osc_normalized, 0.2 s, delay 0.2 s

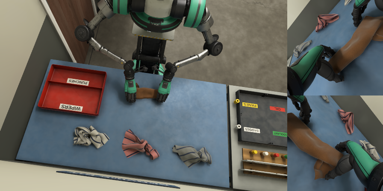R 421 -78 837, 3 0 -100, 96 26 3, 96, tips 16 -11 123, 21 104 125, 4 104 125, -12 105 121, -28 102 104. L 396 107 837, 3 0 -100, -99 16 -3, 84, tips 15 3 124, 21 -96 126, 4 -97 126, -13 -97 122, -27 -94 107. Base. Camera 909 -25 2083, -36 2 -93, -13 99 7

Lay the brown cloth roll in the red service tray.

[0.000, -0.006, -0.003, 0.000, 0.000, 0.000, -1.00, 0.000, 0.000, 0.000, 0.000, 0.000, 0.000, 0.000, 0.000, 0.000, 0.000, 0.000, 0.000, 0.000, 0.000, 0.000, 0.001, -0.001, -0.013, 0.000, 0.000, 0.000, -0.77, 0.000, 0.000, 0.000, 0.000, 0.000, 0.000, 0.000, 0.000, 0.000, 0.000, 0.000, 0.000, 0.000, 0.000, 0.000, 0.000, 0.000, 0.000]
